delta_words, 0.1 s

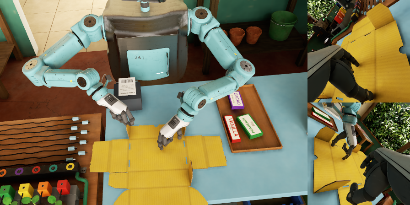R -144 842 679, 21 96 -18, 74 -28 -62, 29, tips 16 17 107, 16 77 108, 6 44 74. L 26 920 643, -1 100 -2, 82 2 58, 51, tips 12 1 124, 14 -86 125, 6 -43 72. Base. Camera 1796, -3 73 68, 100 4 0

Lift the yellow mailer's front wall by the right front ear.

R left 2 down 1 away 3 tipaway 2 ccw 4 tipleft 3 close 1t499500500i499500499m500500501 L left 1 down 5 away 2 tipaway 1 cw 2 tipright 1 close 7t503492501i501499500m500500499 B500500500
